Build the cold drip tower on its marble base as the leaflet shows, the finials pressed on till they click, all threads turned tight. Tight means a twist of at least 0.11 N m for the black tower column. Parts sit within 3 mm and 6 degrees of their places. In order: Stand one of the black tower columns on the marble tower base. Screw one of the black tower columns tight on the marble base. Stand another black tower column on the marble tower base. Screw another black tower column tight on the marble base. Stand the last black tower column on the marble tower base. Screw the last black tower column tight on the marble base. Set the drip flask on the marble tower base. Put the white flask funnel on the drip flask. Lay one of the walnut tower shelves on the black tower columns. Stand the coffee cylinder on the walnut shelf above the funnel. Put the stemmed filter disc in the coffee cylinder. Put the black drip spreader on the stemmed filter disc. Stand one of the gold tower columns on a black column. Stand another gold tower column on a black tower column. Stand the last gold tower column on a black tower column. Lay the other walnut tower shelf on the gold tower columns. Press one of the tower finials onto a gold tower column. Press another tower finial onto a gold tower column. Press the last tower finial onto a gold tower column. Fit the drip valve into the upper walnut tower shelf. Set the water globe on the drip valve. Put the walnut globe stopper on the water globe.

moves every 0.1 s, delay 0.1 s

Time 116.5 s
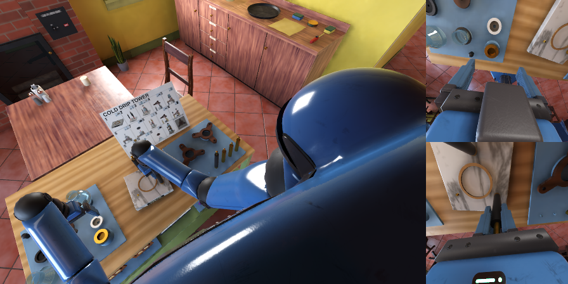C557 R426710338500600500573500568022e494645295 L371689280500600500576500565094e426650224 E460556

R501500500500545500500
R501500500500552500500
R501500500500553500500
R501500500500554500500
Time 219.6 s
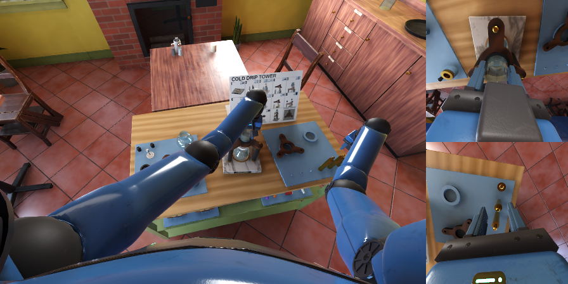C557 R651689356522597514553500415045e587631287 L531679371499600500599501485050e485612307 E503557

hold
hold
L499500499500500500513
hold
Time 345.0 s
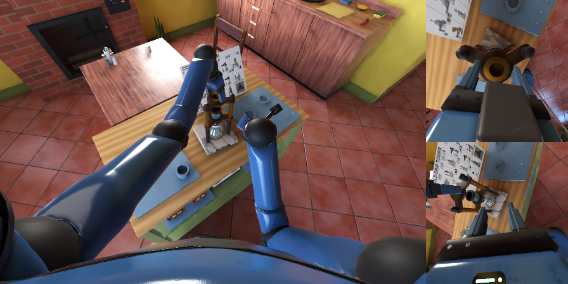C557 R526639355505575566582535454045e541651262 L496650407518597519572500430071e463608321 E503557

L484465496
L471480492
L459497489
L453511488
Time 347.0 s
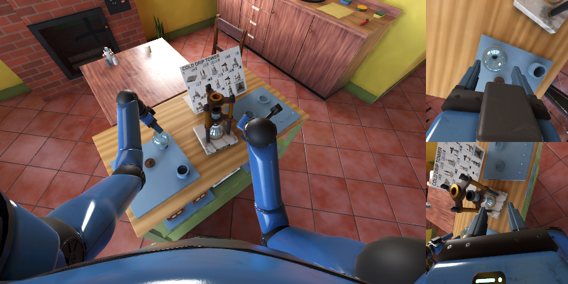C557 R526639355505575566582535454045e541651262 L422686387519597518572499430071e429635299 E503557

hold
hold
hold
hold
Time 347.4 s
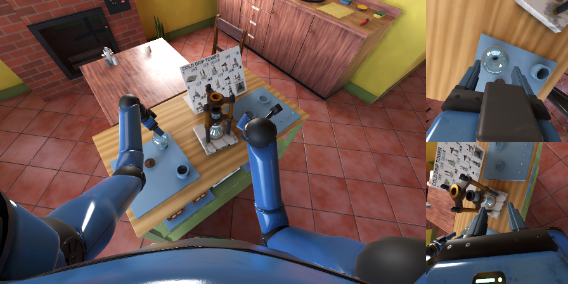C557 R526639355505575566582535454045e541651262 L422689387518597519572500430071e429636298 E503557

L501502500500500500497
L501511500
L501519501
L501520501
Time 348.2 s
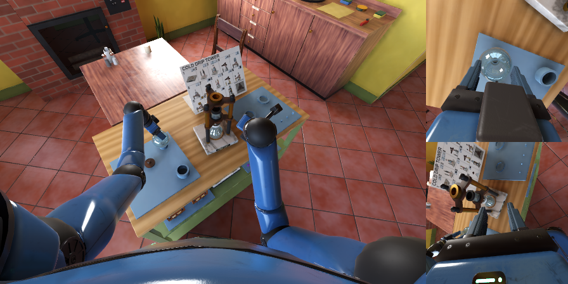C557 R526639355505575566582535454045e541651262 L422699387518597519572500430068e429635298 E503557

hold
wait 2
L500499500500500500478
hold
hold
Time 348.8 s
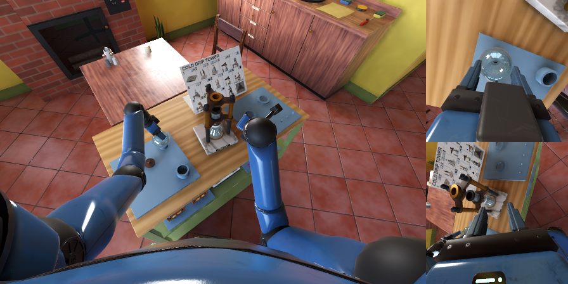C557 R526639355505575566582535454045e541651262 L422699388518597519572501430068e429635298 E503557

hold
hold
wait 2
L500500499500500500495
hold
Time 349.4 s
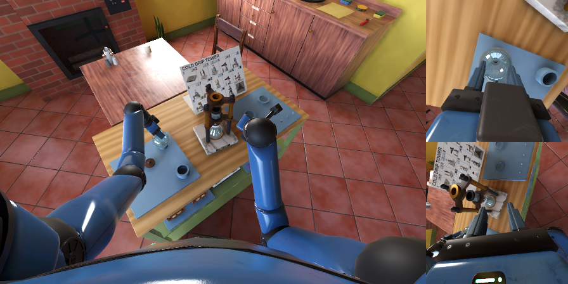C557 R526639355505575566582535454045e541651262 L422699388518597519572501430049e429635298 E503557

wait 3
L500500500
hold
hold
L500487500
L500472500
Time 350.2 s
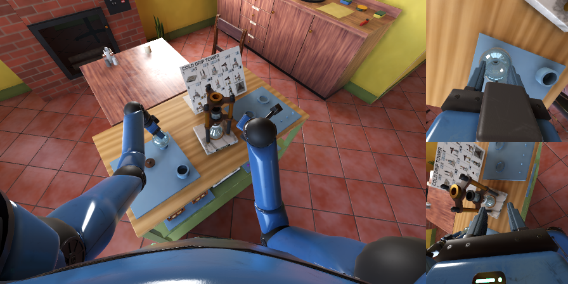C557 R526639355505575566582535454045e541651262 L422698387518597519572501430049e429636298 E503557

L500458500
L501451500
L504447503
L509447506
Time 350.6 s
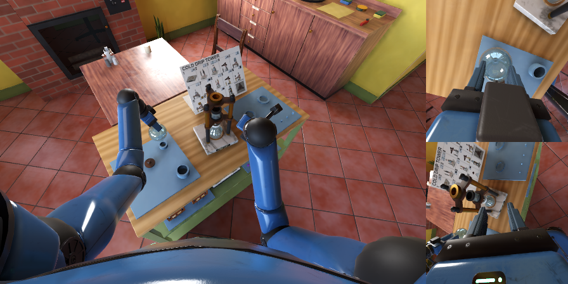C557 R526639355505575566582535454045e541651262 L423679388517597519572501430049e429635299 E503557

L515450510
L521454515500501500500
L528459519
L532463522
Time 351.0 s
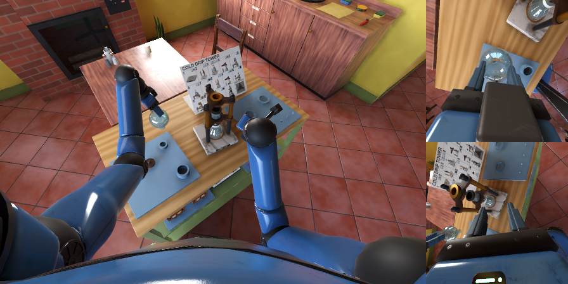C557 R526639355505575566582535454045e541651262 L432656394517597519571501430049e432627309 E503557

L535468524500501500500
L538471524
L539472523
L540471520
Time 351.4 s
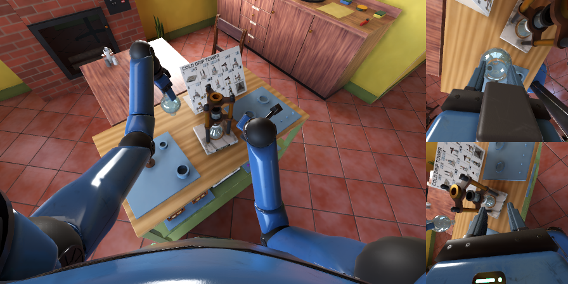C557 R526639355505575566582535454045e541651262 L449643405517597518571501429049e440615319 E503557

L541470516501501500500
L541469513
L542468508
L542467503500499499500
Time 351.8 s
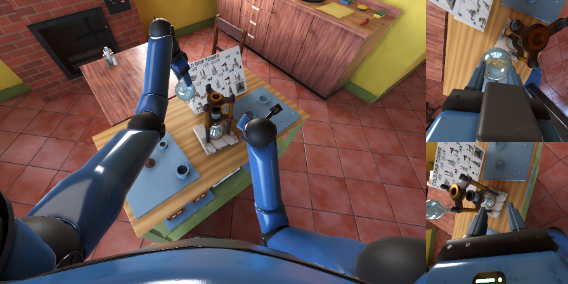C557 R526639355505575566582535454045e541651262 L465632411517597519570501429049e447605325 E503557

L542467498
L541468494
L540469491500499500500
L538473491
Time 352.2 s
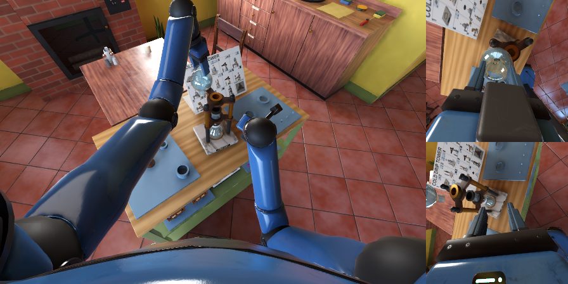C557 R526639355505575566582535454045e541651262 L486616410518597519571501430049e460594328 E503557

L531486492500499500500
L523501494
L513513497
L504519499
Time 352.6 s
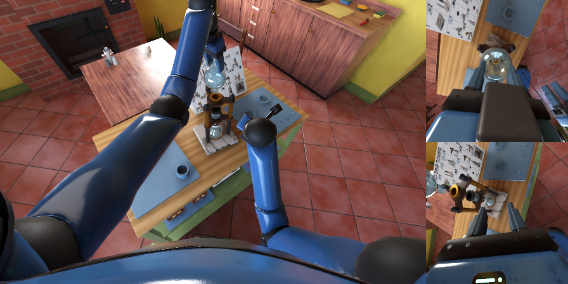C557 R526639355505575566582535454045e541651262 L496615407517597519572501430049e465593327 E503557

L500513499
hold
hold
hold
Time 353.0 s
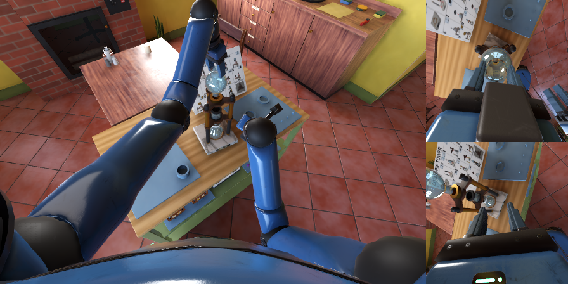C557 R526639355505575566582535454045e541651262 L497619407518597519572501430049e466595326 E503557

hold
L500499500
L500500500
L500502500
L500502499
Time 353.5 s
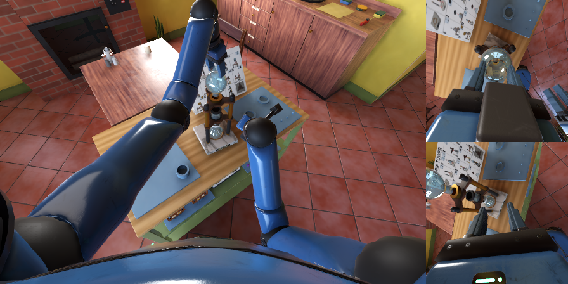C557 R526639355505575566582535454045e541651262 L497619407518597519572501430049e465595326 E503557

L500502498
L500503499
L500504499
L500504499
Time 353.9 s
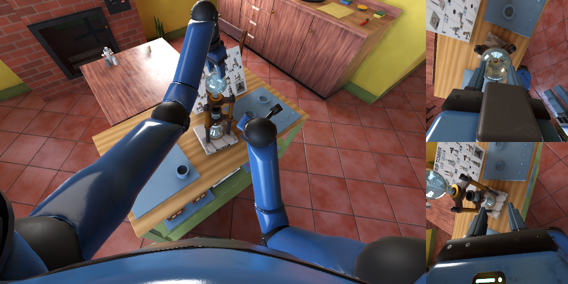C557 R526639355505575566582535454045e541651262 L497621407517597519572501430049e465596326 E503557

L500504500
L500503500
L499503500
L500504499
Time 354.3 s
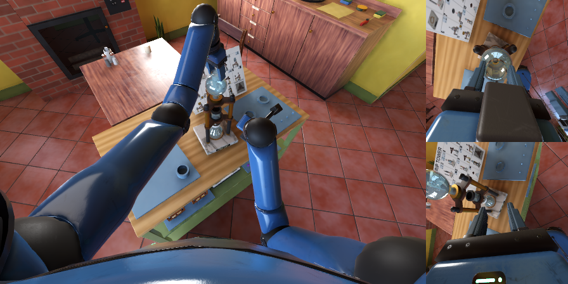C557 R526639355505575566582535454045e541651262 L497623407517597519572501430049e465597325 E503557

L500504499
L500503499
L500504499
L500504500
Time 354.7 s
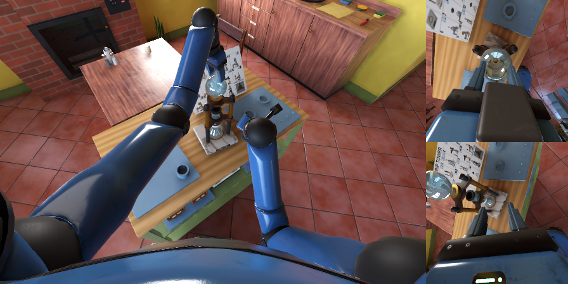C557 R526639355505575566582535454045e541651262 L497625407518597519572501430049e465598325 E503557

L500504500
L500503499
hold
hold
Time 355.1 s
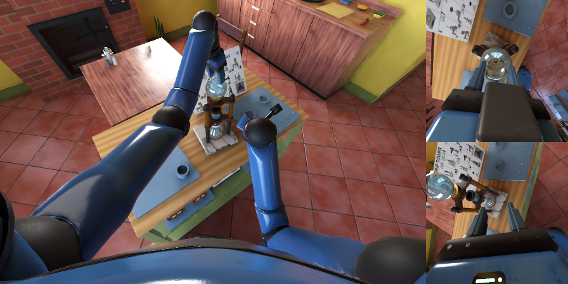C557 R526639355505575566582535454045e541651262 L497627407518597519572501430049e465599324 E503557

L500500500499500500514
hold
hold
hold
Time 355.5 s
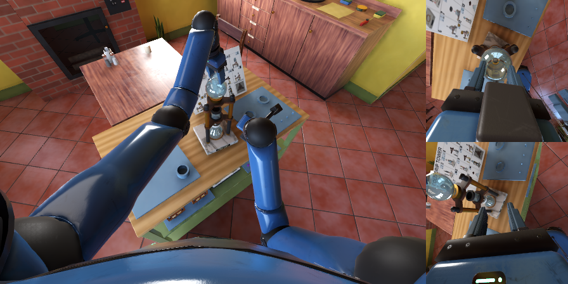C557 R526639355505575566582535454045e541651262 L497627407518597518572500430049e465598325 E503557

hold
hold
L500494500501500500500
L500484500502500500500
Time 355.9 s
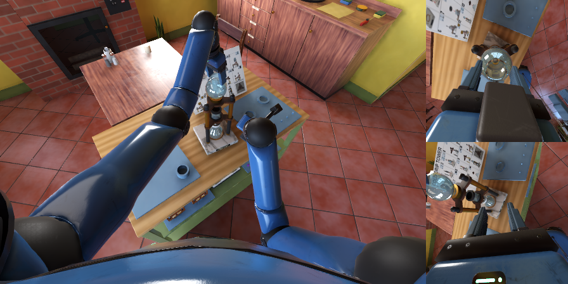C557 R526639355505575566582535454045e541651262 L497627407518597518572500430063e465598325 E503557

L499476499504500499500
L497472498507500497500
L491478496508500497500
L483489491507500498500
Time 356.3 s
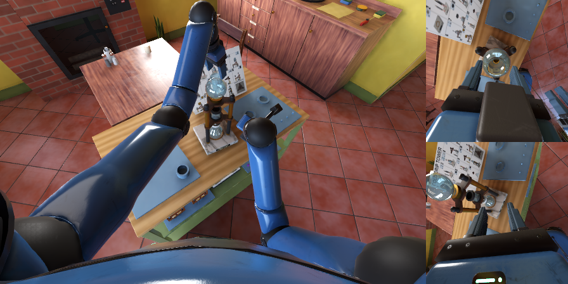C557 R526639355505575566582535454045e541651262 L496617407520595525572503431063e465599325 E503557

L476503487506500498500
L469517484506500499500
L465526482505500500500
L463529481503500500500
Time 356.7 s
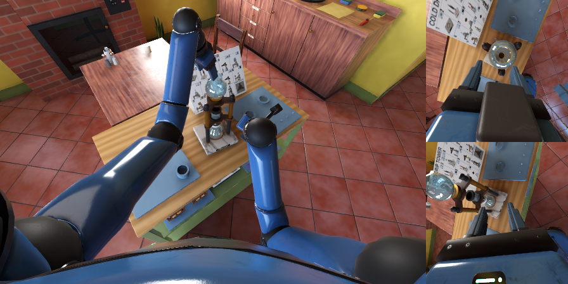C557 R526639355505575566582535454045e541651262 L484620400522591536572510431063e456617316 E503557

L463530480
L464530480500500501500
L464530480
L463530480500499502500
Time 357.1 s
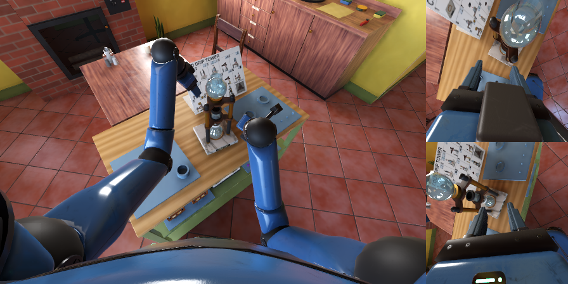C557 R526639355505575566582535454045e541651262 L468633392521590538572512432063e447631305 E503557

L463530480499499502500
L462530480496500502500
L462530479495500502500
L463530480496500502500
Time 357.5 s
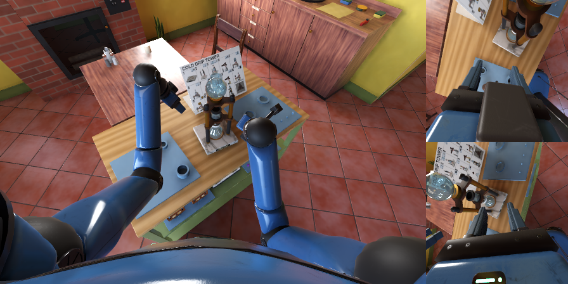C557 R526639355505575566582535454045e541651262 L453645383519591536572512432063e441637297 E503557

L463530480497500501500
L463530479496500501500
L463530479494500501500
L463530479493500501500
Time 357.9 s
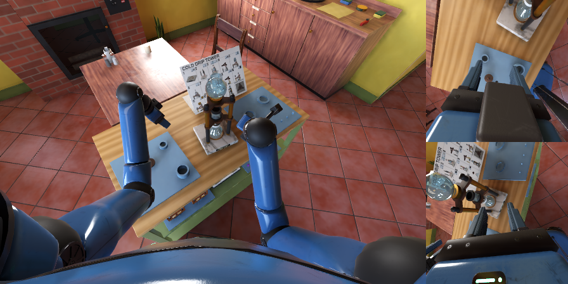C557 R526639355505575566582535454045e541651262 L434660373518594529572508431063e434644286 E503557

L464531480493500500500
L465533481493499500500
L468536482495499500500
L473540485498500500500
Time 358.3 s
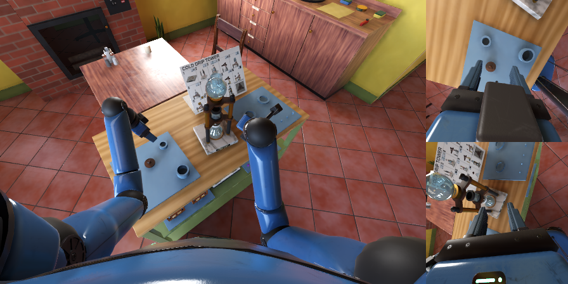C557 R526639355505575566582535454045e541651262 L418675364518596519572501431063e430646280 E503557

L478543488
L484546491
L490548494
L495548497
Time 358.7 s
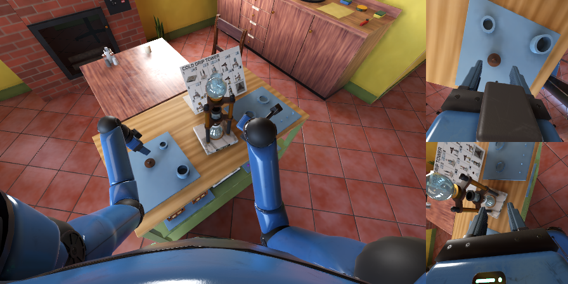C557 R526639355505575566582535454045e541651262 L410695359518597518572499430063e429648275 E503557

L498543499
L499534500
L500521500
L500508500
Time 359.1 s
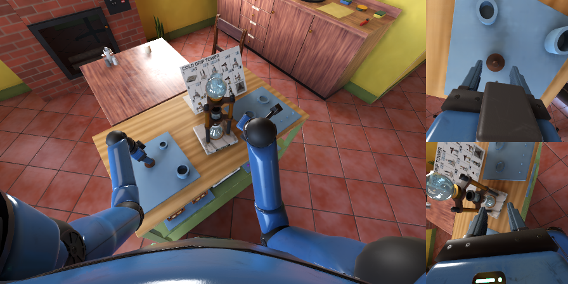C557 R526639355505575566582535454045e541651262 L409711358518597518572500430063e429648274 E503557

hold
hold
hold
hold
L500510500500500500475
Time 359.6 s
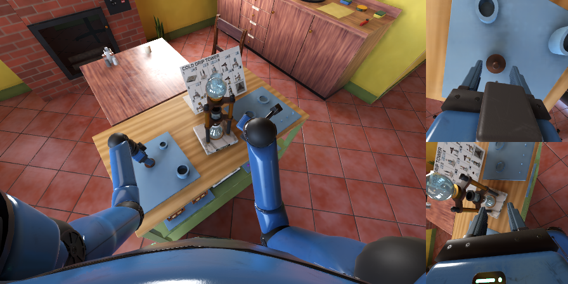C557 R526639355505575566582535454045e541651262 L409714359518597519572500431063e429648274 E503557

L501519500
L501520500
L500516500
L500508500
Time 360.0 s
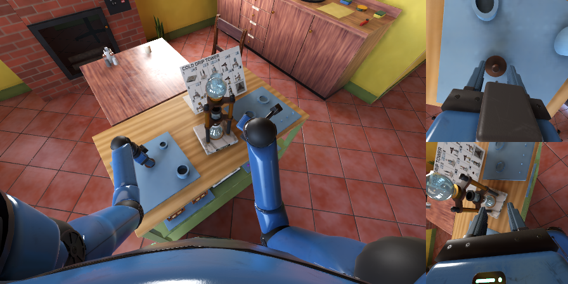C557 R526639355505575566582535454045e541651262 L409720359518597518572500431043e428648275 E503557

hold
hold
hold
hold
L500500500500500500462
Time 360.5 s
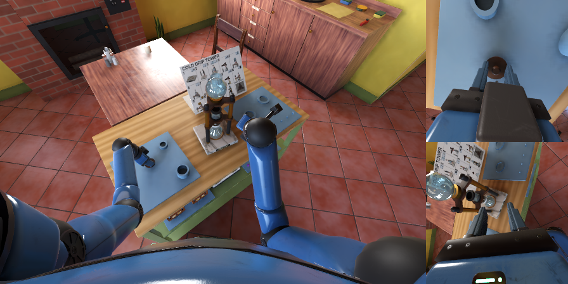C557 R526639355505575566582535454045e541651262 L409722359518597519572500431038e428648276 E503557

hold
L500500500
hold
hold
hold
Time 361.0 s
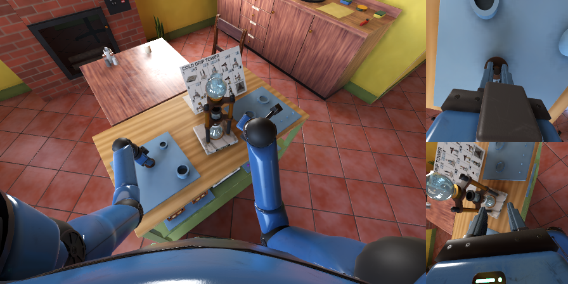C557 R526639355505575566582535454045e541651262 L409722359518597519572500431018e428648276 E503557

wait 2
L500486500
L500471500
L500459500
L501452500
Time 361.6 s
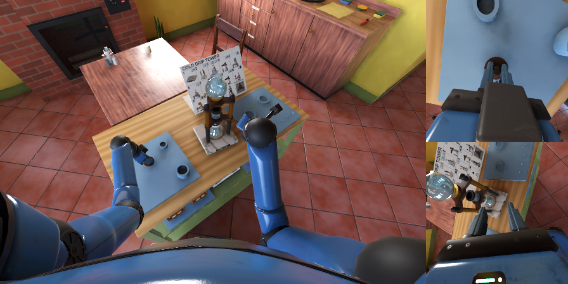C557 R526639355505575566582535454045e541651262 L409714359518597519572500431018e429648274 E503557

L503449500
L505448502499502500500
L510449506499503500500
L516451509500504499500
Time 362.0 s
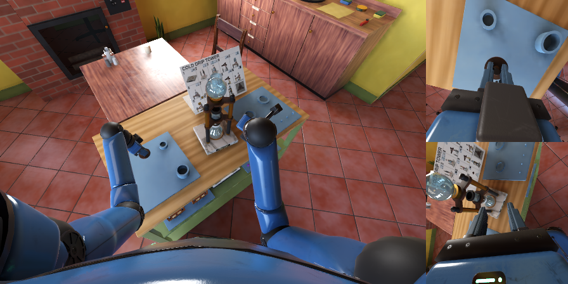C557 R526639355505575566582535454045e541651262 L410691360517597518571501430018e429648276 E503557

L523453512503505500500
L529456514505506501500
L534460515508508501500
L537464517510509501500
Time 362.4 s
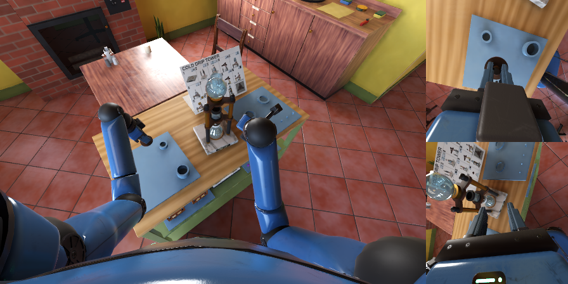C557 R526639355505575566582535454045e541651262 L420673364518596521566504425018e430646280 E503557

L538465518510509500500
L538466519509508500500
L537467519508508500500
L537466519508509500500
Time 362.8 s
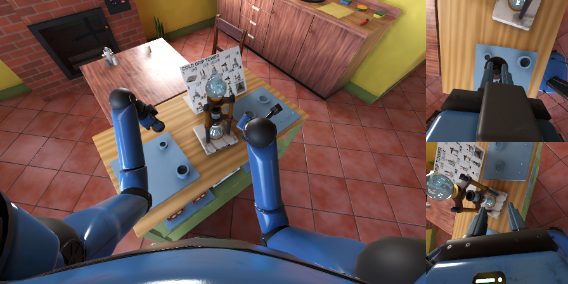C557 R526639355505575566582535454045e541651262 L438655373520592534554518418018e436643288 E503557

L538466519507509499500
L538467519507509499500
L538467519506509500500
L538466519505509500500
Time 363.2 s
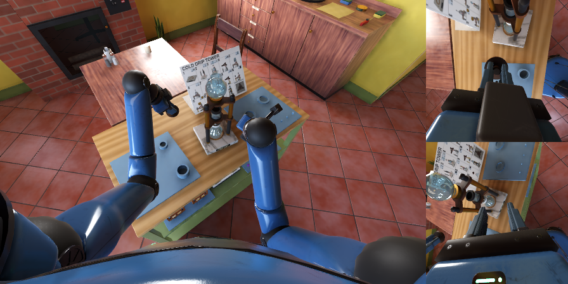C557 R526639355505575566582535454045e541651262 L453642381525588539544526414018e440639295 E503557

L537466519504508500500
L537467519503508500500
L537467519502509500500
L537467519501508500500
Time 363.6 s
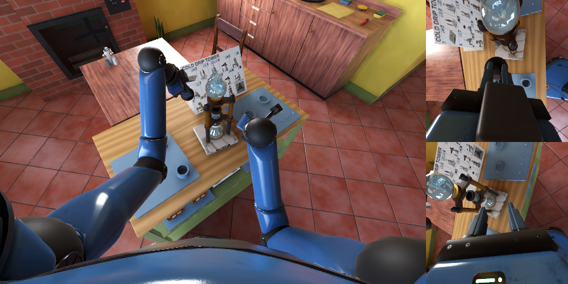C557 R526639355505575566582535454045e541651262 L470627390530586541532531411018e447630306 E503557

L537466519500508500500
L536467519500508501500
L534473518498508502500
L530480517495507502500
